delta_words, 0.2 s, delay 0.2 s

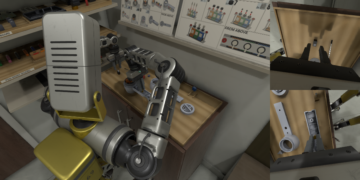R -12 575 654, 18 96 -20, -74 0 -67, 11. L -177 607 929, 0 100 0, 83 0 55, 30. Base. Camera 683, -6 67 74, 100 9 0

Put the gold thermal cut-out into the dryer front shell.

R down 3 tipaway 0 close 3 L right 0 B500500500
